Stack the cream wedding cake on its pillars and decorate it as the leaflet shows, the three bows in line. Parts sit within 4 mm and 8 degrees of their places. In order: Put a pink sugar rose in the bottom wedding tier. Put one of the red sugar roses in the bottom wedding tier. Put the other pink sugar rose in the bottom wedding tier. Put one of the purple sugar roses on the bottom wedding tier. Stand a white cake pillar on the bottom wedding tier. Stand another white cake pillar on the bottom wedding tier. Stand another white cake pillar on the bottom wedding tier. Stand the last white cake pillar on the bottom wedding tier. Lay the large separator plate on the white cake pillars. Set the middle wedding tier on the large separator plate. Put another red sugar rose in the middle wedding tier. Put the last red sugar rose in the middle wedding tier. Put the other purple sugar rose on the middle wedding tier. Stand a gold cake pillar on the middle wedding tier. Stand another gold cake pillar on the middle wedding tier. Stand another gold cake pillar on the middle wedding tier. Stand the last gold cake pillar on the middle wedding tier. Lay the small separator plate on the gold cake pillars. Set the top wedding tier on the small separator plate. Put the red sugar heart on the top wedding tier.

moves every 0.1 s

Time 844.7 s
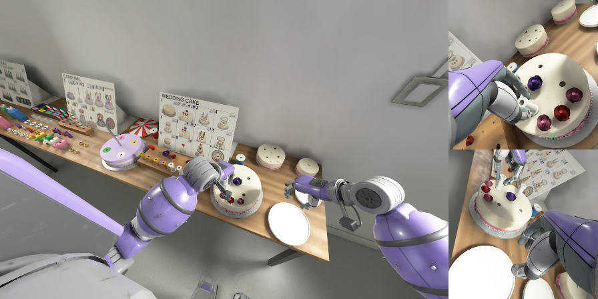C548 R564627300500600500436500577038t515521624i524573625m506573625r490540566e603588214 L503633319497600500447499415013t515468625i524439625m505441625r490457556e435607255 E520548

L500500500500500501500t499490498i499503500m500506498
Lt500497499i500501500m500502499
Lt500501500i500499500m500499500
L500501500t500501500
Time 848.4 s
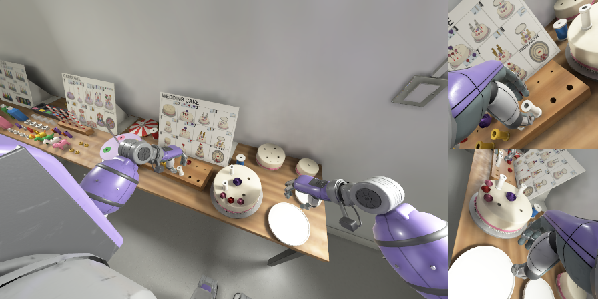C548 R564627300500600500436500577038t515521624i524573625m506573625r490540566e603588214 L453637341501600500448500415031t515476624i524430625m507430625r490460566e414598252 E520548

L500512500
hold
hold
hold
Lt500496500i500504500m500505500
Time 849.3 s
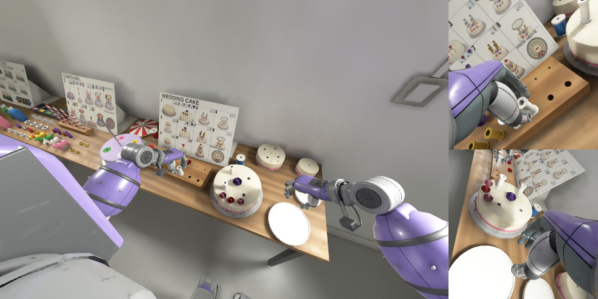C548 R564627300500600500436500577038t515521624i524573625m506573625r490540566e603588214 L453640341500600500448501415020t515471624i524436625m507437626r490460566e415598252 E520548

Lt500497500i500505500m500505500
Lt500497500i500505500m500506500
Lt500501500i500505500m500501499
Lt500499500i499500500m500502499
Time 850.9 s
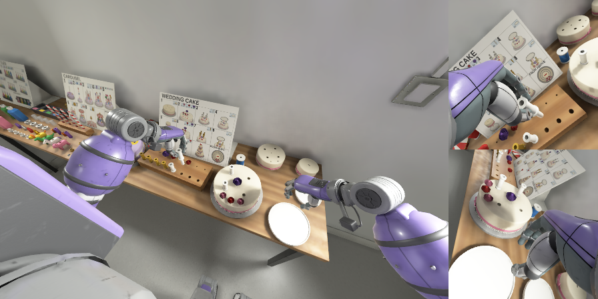C548 R564627300500600500436500577038t515521624i524573625m506573625r490540566e604588214 L462608340500600500448500415014t515469624i523440625m506441626r490459557e412594263 E520548

L547478494r500499499
L551489493i499506498r500499499
L552498493r500499499
L554503492e537512515
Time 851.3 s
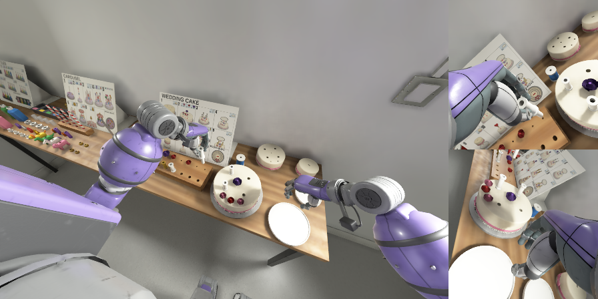C548 R564627300500600500436500577038t515521624i524573625m506573625r490540566e603588214 L484605337500600500448500415013t515469624i523441625m506441625r490457556e422596274 E520548

L553504493e540512512
L554505493
L554506493
L552507493
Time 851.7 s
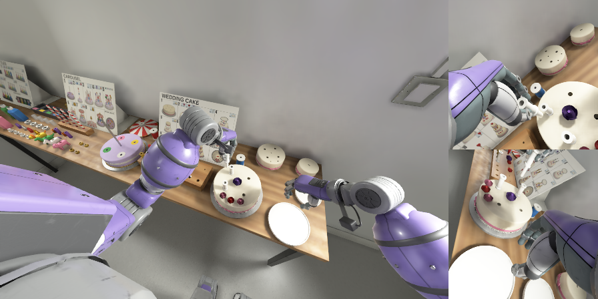C548 R564627300500600500436500577038t515521624i524573625m506573625r490540566e603588214 L508607334500600499448500415013t515469624i523441625m506441625r490457556e441600279 E520548

L552508492
L546515493
L539526494
L527530496501501499500
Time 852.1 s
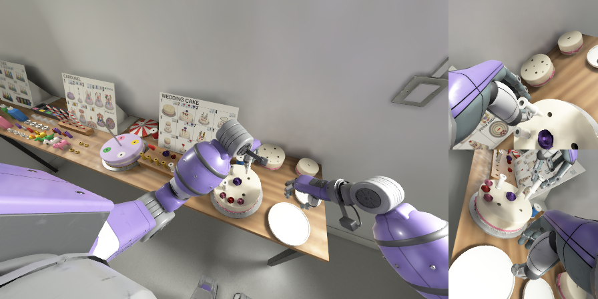C548 R564627300500600500436500577038t515521624i524573625m506573625r490540566e603588214 L527616331500600499447499415013t515469624i523441625m506441625r490457556e455602279 E520548

L513526498
L503518499
hold
hold
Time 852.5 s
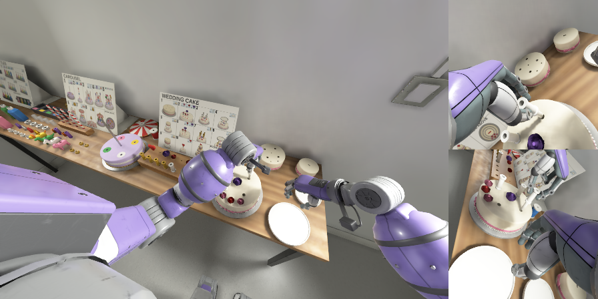C548 R564627300500600500436500577038t515521624i524573625m506573625r490540566e603588214 L529622331501600500447501415013t515469624i523441625m506441625r490457556e456604276 E520548

hold
L499502501499500501500
L499503501
L500504501
L500504500
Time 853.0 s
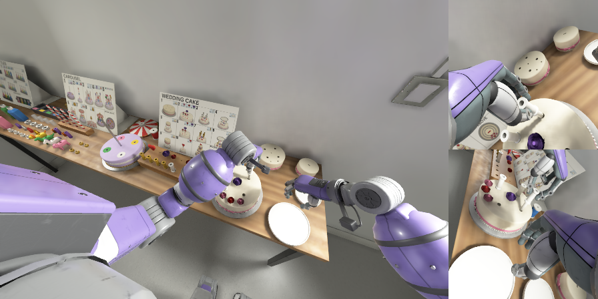C548 R564627300500600500436500577038t515521624i524573625m506573625r490540566e603588214 L529623331500600499447499415013t515469624i523441625m506441625r490457556e456604277 E520548

L500505500t500489497i499505499m500505498
L500506500
L499509500
L499511500
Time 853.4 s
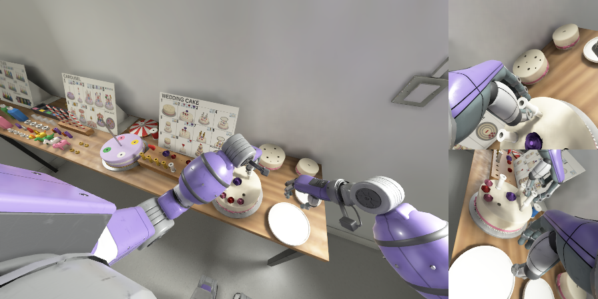C548 R564627300500600500436500577038t515521624i524573625m506573625r490540566e603588214 L529626331500600499447499415013t515469624i523441625m506441625r490457556e455604275 E520548

L500512500
L500513500
L500513500
L500511500
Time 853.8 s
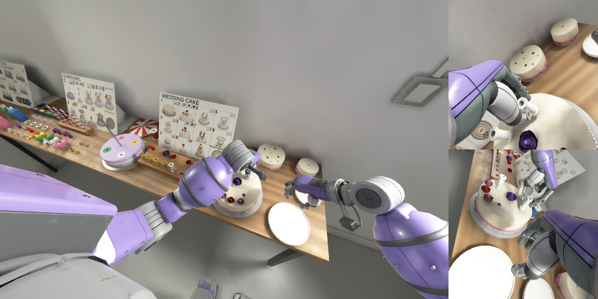C548 R564627300500600500436500577038t515521624i524573625m506573625r490540566e603588214 L529631331500600499447499415013t515469624i523441625m506441625r490457556e454605274 E520548

L500508500
L500504500
L500502500
L500502500500500501500
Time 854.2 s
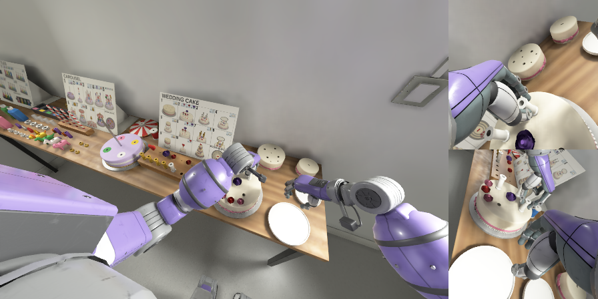C548 R564627300500600500436500577038t515521624i524573625m506573625r490540566e603588214 L529633331500600500447500415013t515469624i523441625m506441625r490457556e454605273 E520548

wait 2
Lt500494499i500502499m500503499
Lt500499500i500500501m500501500
Lt500501500i500499500m500499500
Lt500501500i500498500m500498500
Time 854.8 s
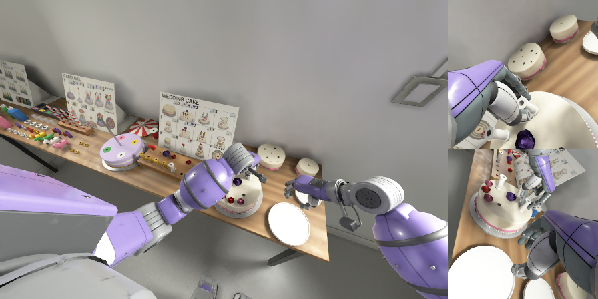C548 R564627300500600500436500577038t515521624i524573625m506573625r490540566e603588214 L529633331499600500447499415016t514471624i524440626m506440626r490457556e454605273 E520548

Lt500502500i500498500m500497500
Lt500503500i500497500m500497500
Lt500507500i500492500m500491500r500501504
Lt500505500r500501505
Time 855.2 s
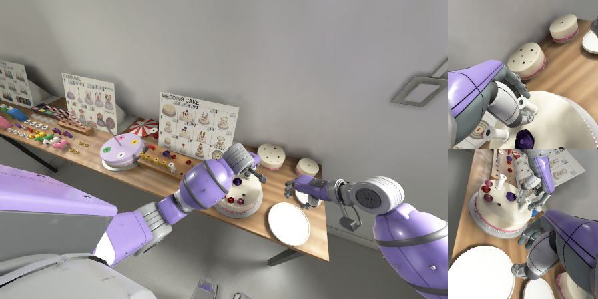C548 R564627300500600500436500577038t515521624i524573625m506573625r490540566e603588214 L529634331499600499447499415027t514476624i524434626m506433626r490458558e454605273 E520548

Lt501502500r500501505
Lr500501505
L500494500r500501505
L500485500r500501504
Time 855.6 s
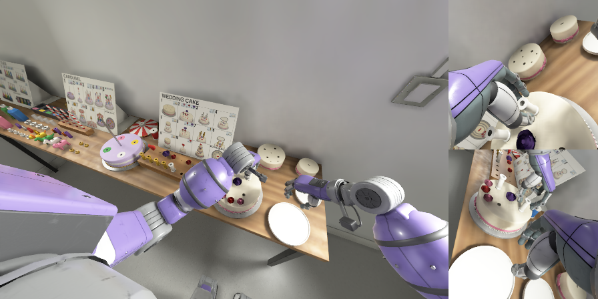C548 R564627300500600500436500577038t515521624i524573625m506573625r490540566e603588214 L529632331499600500447499415031t515477624i524431626m506430626r490459565e454605273 E520548

L500474500
L499463500
L493457501
L484455503
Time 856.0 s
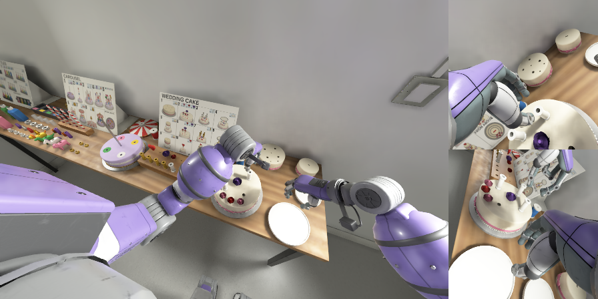C548 R564627300500600500436500577038t515521624i524573625m506573625r490540566e603588214 L526615331499600500447499415031t515476624i524431626m506430626r490460566e456603278 E520548

L472463505
L461478507
L452492509500499500500
L449505509
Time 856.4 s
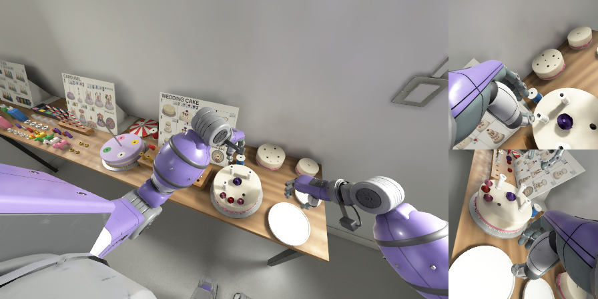C548 R564627300500600500436500577038t515521624i524573625m506573625r490540566e603588214 L508607335500600500447500415031t515476624i524431626m506430626r490460566e447601280 E520548

L449513508
L451517508
L451518509
L450519509
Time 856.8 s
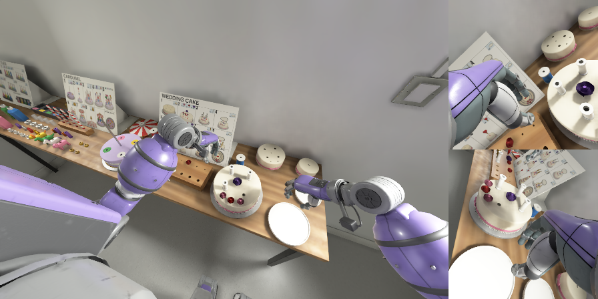C548 R564627300500600500436500577038t515521624i524573625m506573625r490540566e603588214 L486615338500600500447500415031t515476624i524431626m506430626r490460566e428599272 E520548

L450519508500500499500
L451519508
L452519508
L450519508
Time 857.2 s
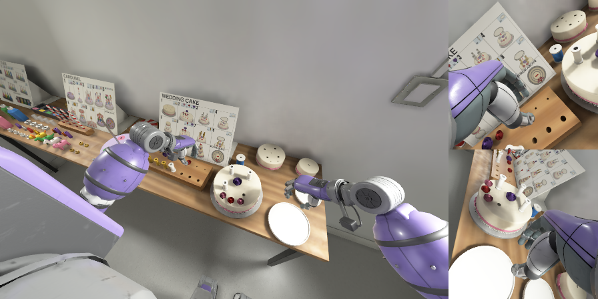C548 R564627300500600500436500577038t515521624i524573625m506573625r490540566e603588214 L465623342501600500447500415031t515476624i524431626m506430626r490460566e414595263 E520548

L450518508
L454517508500499500500
L461515507
L472511505
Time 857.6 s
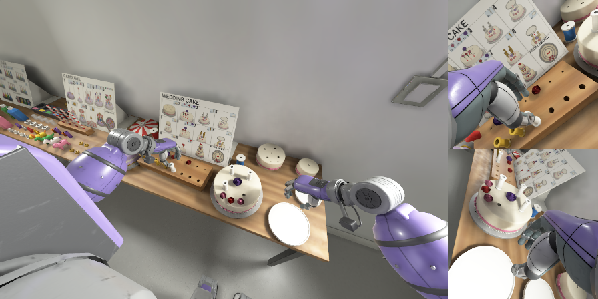C548 R564627300500600500436500577038t515521624i524573625m506573625r490540566e604588214 L446630345501600500448500415031t515476624i524431626m506430626r490460566e405590257 E520548

L483506503
L494503501
hold
L501500500
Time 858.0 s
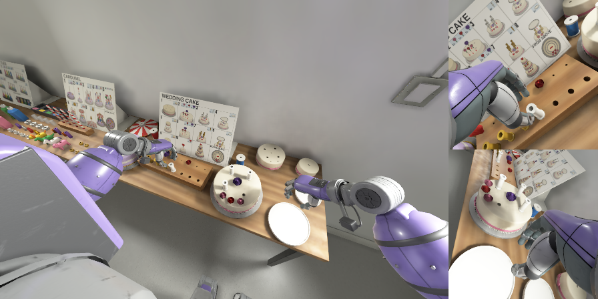C548 R564627300500600500436500577038t515521624i524573625m506573625r490540566e603588214 L443631346501600500448500415031t515476624i524431626m506430626r490460566e404589257 E520548

hold
hold
L500509500
L501518500501500501500
L500520500
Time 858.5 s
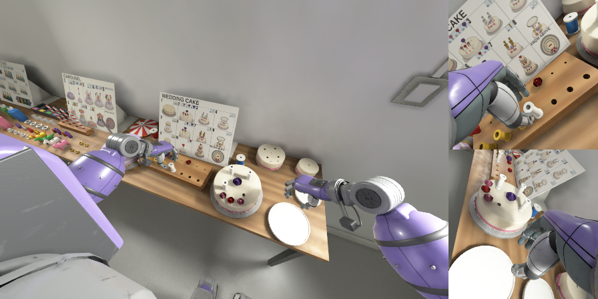C548 R564627300500600500436500577038t515521624i524573625m506573625r490540566e603588214 L443635346500600500448500415031t515476624i524431626m506430626r490460566e405590256 E520548

L500518500
L500511500
hold
hold
Lt500497500i500504500m500503500
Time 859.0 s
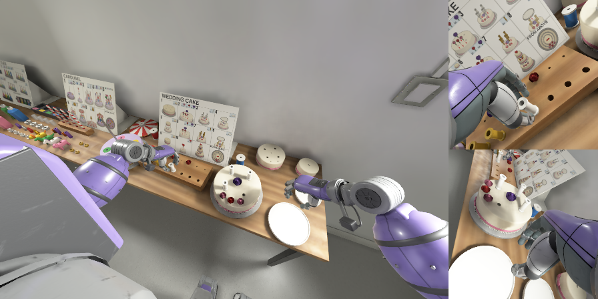C548 R564627300500600500436500577038t515521624i524573625m506573625r490540566e603588214 L443640346500600501448500415031t515476624i524431626m506430626r490460566e407591255 E520548

Lt500495500i500506500m500506500
Lt500495500i500506500
Lt500495500i500506500m500506500
Lt500496500i500506500m500506500
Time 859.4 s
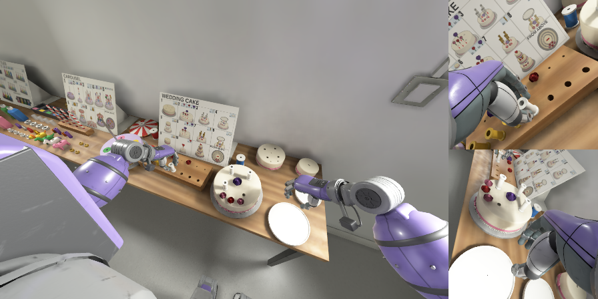C548 R564627300500600500436500577038t515521624i524573625m506573625r490540566e603588214 L443640346500600501448500415019t515471624i524438626m506436626r490460566e407591255 E520548

Lt500496500i500506500m500506500
Lt500501500i500502500m500506500
Lt500496499i500503499m500502499
L500501500t501491497i499504498m500502498r500500498
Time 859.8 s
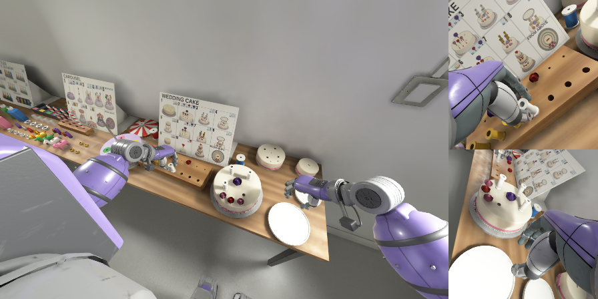C548 R564627300500600500436500577038t515521624i524573625m506573625r490540566e603588214 L443640346500600501448500415015t515471625i524441626m506441626r490460566e406591255 E520548

Lt501487496i499505498m500503497r500500497
L500499500t501490497i499504498m500503498r500500497
L500490500t501492498r500500497
L500480500i499505498m500504498r500500497
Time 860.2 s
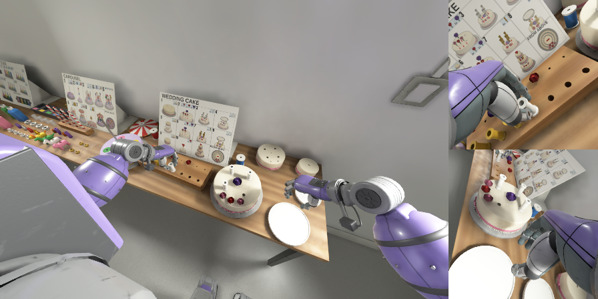C548 R564627300500600500436500577038t515521624i524573625m506573625r490540566e603588214 L443638346500600501448500415014t515469624i524441625m506440625r490460562e406591255 E520548

L500470500t501492498r500500497
L501464500t501491498r500500497
L503458499r500499497e493491508
L508454497t501490498i499506499m499505499
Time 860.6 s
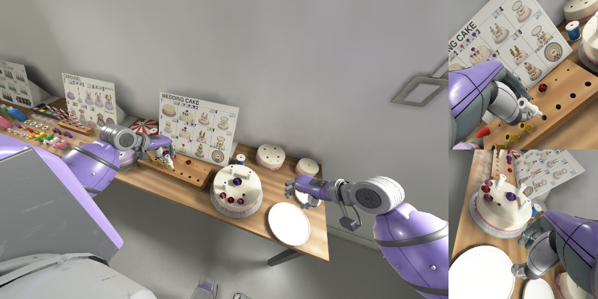C548 R564627300500600500436500577038t515521624i524573625m506573625r490540566e603588214 L444623345500600501448501415014t515469624i524441625m507440625r490459558e403587258 E520548

L518455493t501489497m499505498r500499498
L527460488r500499499
L537471484t501489497i498507498r500499499
L543483482r500499499
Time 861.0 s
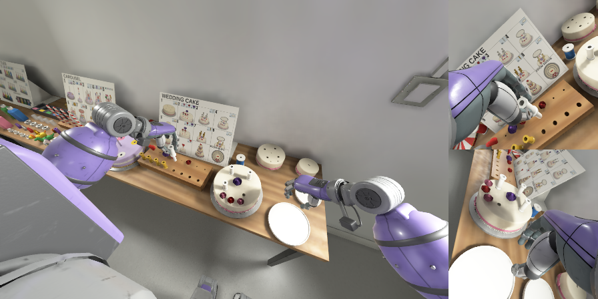C548 R564627300500600500436500577038t515521624i524573625m506573625r490540566e603588214 L455606340499600501448500415013t515469624i524441626m506440625r490458556e402584264 E520548

L547492481
L548499480
L549503480499501499500e527517513
L548505480e531519512
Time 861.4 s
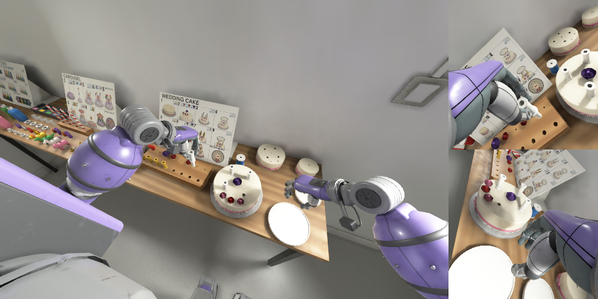C548 R564627300500600500436500577038t515521624i524573625m506573625r490540566e603588214 L476605332500600500448500415013t515469624i524441626m506440625r490457556e410590270 E520548

L549505479e534519512
L547505480e536518511
L549504480e540517509
L549505480500501500500
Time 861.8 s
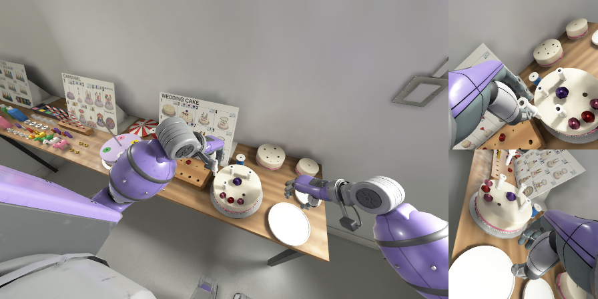C548 R564627300500600500436500577038t515521624i524573625m506573625r490540566e604588214 L497607323500600500448500415013t515469624i524441626m506440625r490457556e427598275 E520548

L549507479
L547511480
L539520483
L529529487
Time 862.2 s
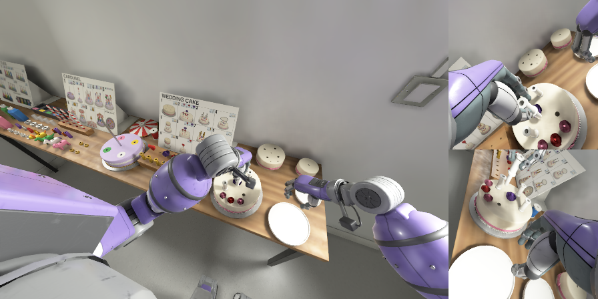C548 R564627300500600500436500577038t515521624i524573625m506573625r490540566e603588214 L517612315499600500447500415013t515469624i524441626m506440625r490457556e443603275 E520548

L517529492
L506521497
L501511499
L500504500
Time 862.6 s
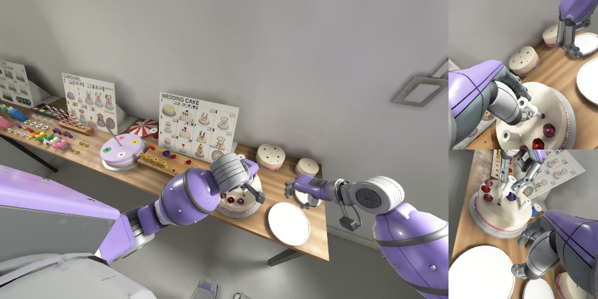C548 R564627300500600500436500577038t515521624i524573625m506573625r490540566e603588214 L522621312500600500447500415013t515469624i524441626m506440625r490457556e444605270 E520548

hold
hold
L499501500499500497500
L499501500498500495500
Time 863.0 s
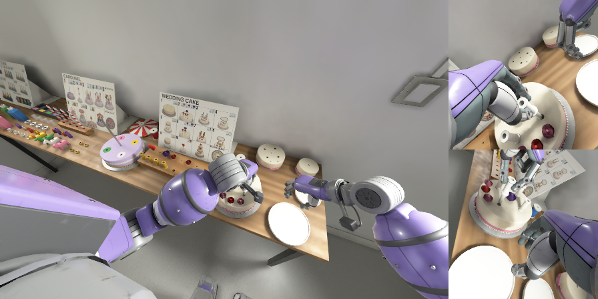C548 R564627300500600500436500577038t515521624i524573625m506573625r490540566e603588214 L522622312503600499447500415013t515469624i524441626m506440625r490457556e443605270 E520548

L499503500
L500504500
L500505500
L500506500
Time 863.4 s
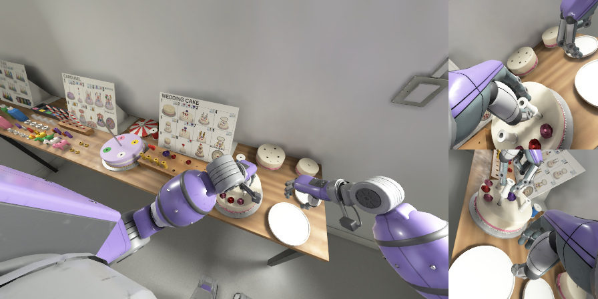C548 R564627300500600500436500577038t515521624i524573625m506573625r490540566e603588214 L522624312504600498447501415013t515469624i524441626m506440625r490457556e442605269 E520548

L500508500
L500511500
L500513500
L500514500
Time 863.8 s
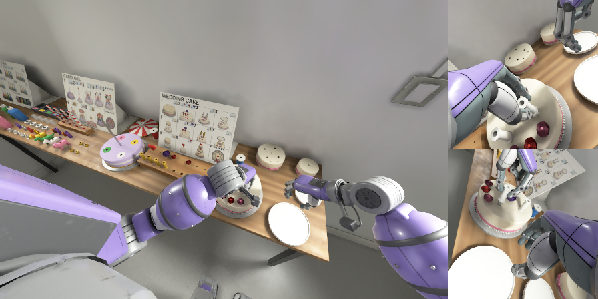C548 R564627300500600500436500577038t515521624i524573625m506573625r490540566e603588214 L522629312504600498447501415013t515469624i524441626m506440625r490457556e441606267 E520548

L500512500
L500511500
L500508500
L500504500
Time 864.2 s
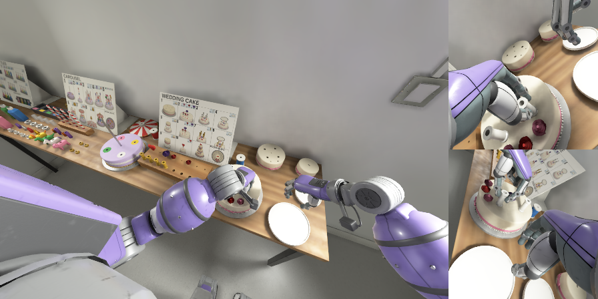C548 R564627300500600500436500577038t515521624i524573625m506573625r490540566e603588214 L522633312504600498447501415013t515469624i524441626m506440625r490457556e440606265 E520548

Li499507497m500504499
hold
hold
R501501500500502500500 L500501500t501494499i499504499m500502499
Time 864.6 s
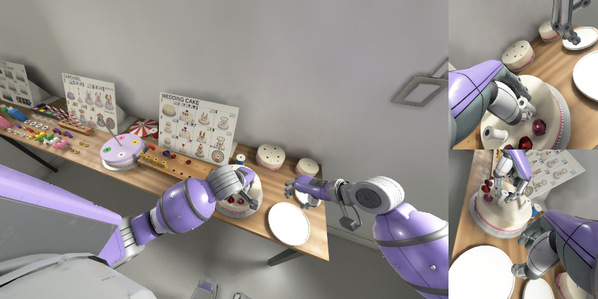C548 R564627300500600500436500577038t515521624i524573625m506573625r490540566e603588214 L522633312504600498447501415013t515469624i524441625m506440625r490457556e440606265 E520548

R503503499500503500500 Lt500501500i500500501m500500499
R505504497500505501500 Li500499500m500499500
R507506497500507501500 Lt500501500i500499500m500498500
R508507496500509501500 Lt500502500i500498500m500498500
